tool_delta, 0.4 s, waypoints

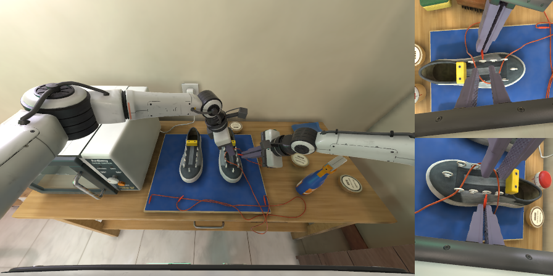R 166 528 364, -43 82 38, 7 -38 92, 4. L 97 482 358, 36 93 8, 10 4 -99, 22. Base. Head 0 49. Camera 607, 0 75 66, 100 0 0

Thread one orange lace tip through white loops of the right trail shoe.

R503500501500500500496 L501499502501492501491 B500500500 E500499
